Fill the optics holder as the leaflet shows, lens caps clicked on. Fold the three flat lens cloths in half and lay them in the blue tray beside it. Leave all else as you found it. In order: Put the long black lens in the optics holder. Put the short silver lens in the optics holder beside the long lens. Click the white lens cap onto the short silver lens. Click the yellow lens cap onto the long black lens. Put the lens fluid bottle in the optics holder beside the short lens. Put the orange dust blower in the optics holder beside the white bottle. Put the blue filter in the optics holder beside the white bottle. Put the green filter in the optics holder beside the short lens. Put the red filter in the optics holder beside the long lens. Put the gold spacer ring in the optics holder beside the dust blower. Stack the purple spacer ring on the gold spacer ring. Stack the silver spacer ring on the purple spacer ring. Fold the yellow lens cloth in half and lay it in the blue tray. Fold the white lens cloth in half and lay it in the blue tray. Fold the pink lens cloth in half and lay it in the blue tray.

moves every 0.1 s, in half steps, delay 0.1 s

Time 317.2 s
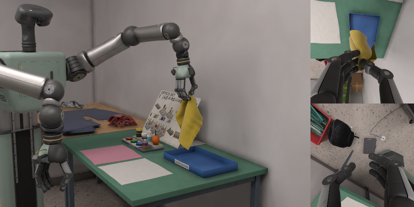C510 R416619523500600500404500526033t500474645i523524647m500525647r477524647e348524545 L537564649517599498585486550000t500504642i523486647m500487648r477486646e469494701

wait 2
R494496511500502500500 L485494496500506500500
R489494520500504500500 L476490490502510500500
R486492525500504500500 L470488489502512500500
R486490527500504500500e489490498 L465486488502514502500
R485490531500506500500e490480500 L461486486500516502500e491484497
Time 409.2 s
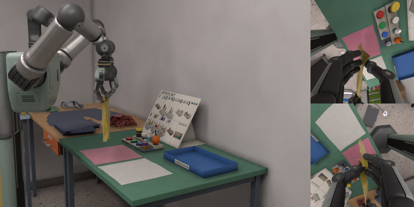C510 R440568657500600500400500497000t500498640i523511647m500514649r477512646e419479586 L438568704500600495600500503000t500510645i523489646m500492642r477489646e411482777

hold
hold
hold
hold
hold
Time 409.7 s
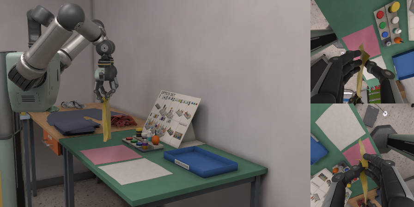C510 R440568657500600500400500497000t500498640i523511647m500514649r477512646e419479586 L438568704500600495600500503000t500510645i523489646m500492642r477489646e411482777

hold
hold
hold
hold
hold
hold
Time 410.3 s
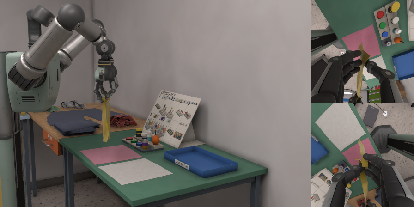C510 R440568657499600500400500497000t500498640i523511647m500514649r477512646e419479586 L438568704500600495600500503000t500510645i523489646m500492642r477489646e411482777

hold
hold
hold
hold
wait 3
R521498478502496498500 L512498478501494496500
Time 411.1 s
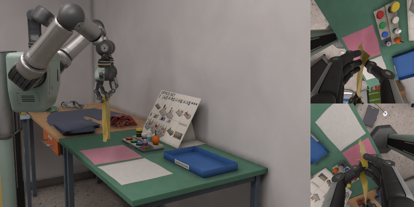C510 R440568657500600500400500497000t500498640i523511647m500514649r477511646e419479586 L438568704500600495600500503000t500510645i523489646m500492642r477489646e411482777

R545498456503490495500 L527498455501490492500
R556500446503488493500 L533500446501490492500
R558500445503488491500 L535500445501488492500
R557498452503490491500 L536500451500488490500
R556498458503490491500e492508477 L535498457500488490500
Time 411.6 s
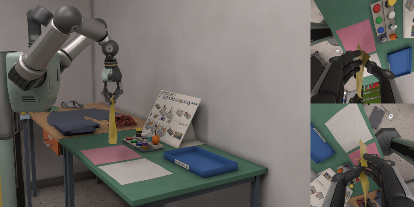C510 R453568646504600503401504488000t500498640i523511647m500514649r477512646e416483577 L446568692507600496599494512000t500510645i523489646m500492642r477489646e418480763

R558498462503488491500e493508483 L538498459498488488500
R556498462503490491500 L538500461498490488500
R560498461503490491500 L540500461498490488500
R561498463501490492500 L540498461498490490500e510498454
R559500467500490490500 L540500463498490490500e511498456
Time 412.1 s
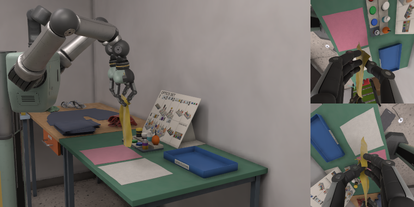C510 R470568635510599507403512478000t500498640i523511647m500514649r477512646e415486572 L458568681517599497596484523000t500510645i523489646m500493642r477489646e422480751

R560498469502490489500 L541500465498488488500e511504458
R558498472502490489500 L541500469496488490500e511508459
R558500472502490489500 L541498469496490490500
R560500473502488489500 L543498468496490489500
R565498475500488490500 L546500470496488489500
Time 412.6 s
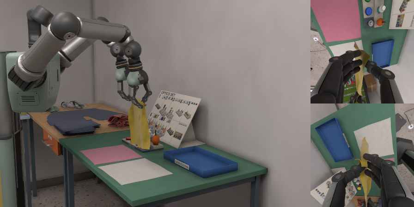C510 R487568627518598511407520469000t500498640i523511647m500514649r477512646e417489571 L470569670526597497592477533000t500510645i523489646m500493642r477489646e424481739

R567498476500490488500 L550500471496488489500
R571500478500490486500e526522508 L552500473496488489500
R574500479500490486500e528524511 L554500474496488489500
R572500482500490486500 L557500476496490487500
R571500486498490486500 L555502480496490487500
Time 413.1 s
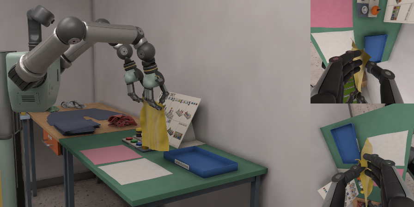C510 R507568620527595514414530459000t500498641i523511647m500514649r477512646e423493574 L485569662535593497584469544000t500510645i523489646m500493642r477489646e427485728

R565500491498492486500 L553500487496492489500
R562500497500494486500 L552500493496494489500
R557500500500496488500e530526521 L548502498496494489500
R553500503498498488500e530528523 L547502504496496490500
R552502507498498486500e527520526 L548502510494498491500
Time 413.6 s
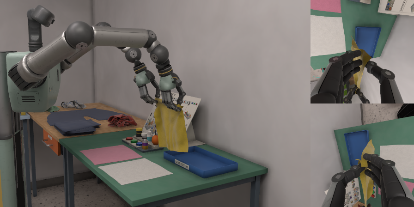C510 R525569619536592515420539453000t500498641i523511647m500514649r477512646e430498579 L500570659545589497578463551000t500510645i523489646m500493642r477489646e430490723

R551502512498500486500 L549502514494500491500
R549502516498500486500 L548504518496500490500
R547504516498500486500 L545504517496500490500
R543504513498500488500 L541504515496500490500
R532506511498500490500 L531506515497500494500
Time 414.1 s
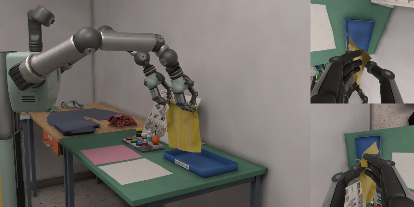C510 R540571622546588514426547452000t500498641i523511647m500514649r477512646e435502586 L514571661552585494574459553000t500510645i523489646m500493642r477489646e432494724

R524506510 L523508514497500496500
R514508508499502496500 L512508510
R505510507 L504512510
R503514504 L501514508e504508497
R502518502 L501518508
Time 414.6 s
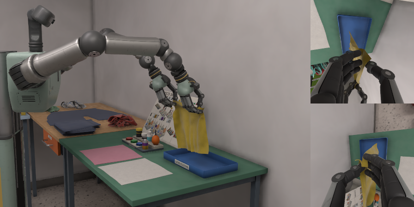C510 R545573624550586513427549452000t500498641i523511647m500514649r477512646e437504589 L520575663554584493573458553000t500510645i523489646m500493642r477489646e434496725

R500520502 L501520506
R498520502 L499522506
R498512502 L497512505
hold
hold
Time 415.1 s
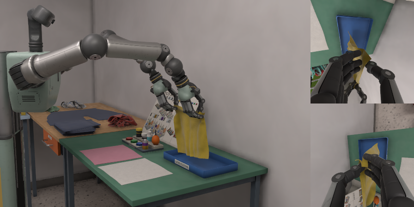C510 R546578624550586513427549452000t500498641i523511647m500514649r477512646e438506589 L521579664554584493573458553000t500510645i523489646m500493642r477489646e435498725

hold
hold
hold
hold
hold
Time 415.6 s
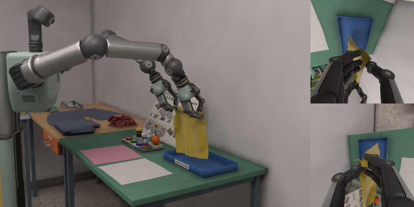C510 R546578624550586513427550452000t500498641i523511647m500514649r477512646e438506589 L520579664554584493573458553000t500510645i523489646m500493642r477489646e435498725

hold
hold
hold
hold
R498500500
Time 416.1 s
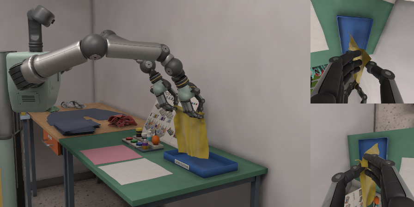C510 R546578624550586513427550452000t500498641i523511647m500514649r477512646e438506589 L520579664554584493573458553000t500510645i523489646m500493642r477489646e435498725

R496506501 L494500503
R494512501 L492502503
R492516501 L492502503
R492516501 L492500501
R492516501 L494500501
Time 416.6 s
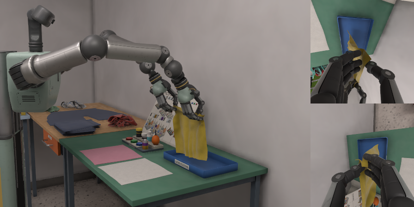C510 R545581624550586513427549452000t500498641i523511647m500514649r477512646e438508588 L520580664554584493573458553000t500510645i523489646m500493642r477489646e435498725

R492516501 L494500501
R492518501 L492502501
R494516501
R496508501 L494500503
hold
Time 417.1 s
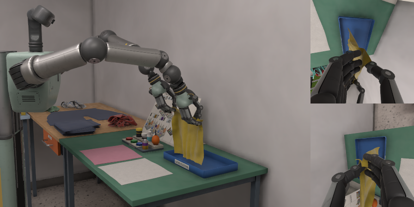C510 R544586624550586513427549452000t500498640i523511647m500514649r477512646e438510586 L519581663554584493573458553000t500510645i523489646m500493642r477489646e435499725

hold
hold
hold
hold
hold
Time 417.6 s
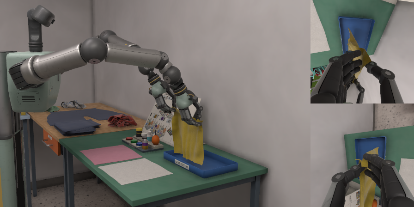C510 R544586624550586514427550452000t500498640i523511647m500514649r477512646e438510586 L519581663554584493573458553000t500510645i523489646m500493642r477489646e435499725

hold
hold
hold
hold
hold
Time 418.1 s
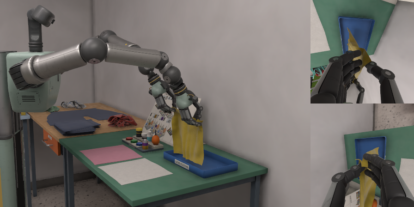C510 R544586624550586514427550452000t500498641i523511647m500514649r477512646e438510586 L519581663554584493573458553000t500510645i523489646m500493642r477489646e435499725

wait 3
R498506502 L497504505
R498514502 L499514504
R498518502 L499518504
R500520502 L499518504
R502518502 L501520506
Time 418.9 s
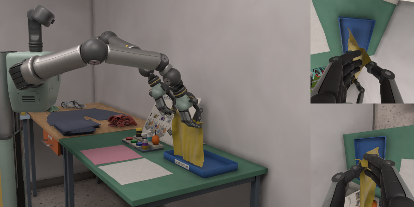C510 R544590624550586513427549452000t500498641i523511647m500514649r477511646e439512586 L519584663554584493573458553000t500510645i523489646m500493642r477489646e436501725

R503516504 L503520508
R510518508500500498500 L510518510
R517520513499500496500 L517518515m500511494
R525520518499500494500 L526520520
R532520519499500494500 L530520523498500500500
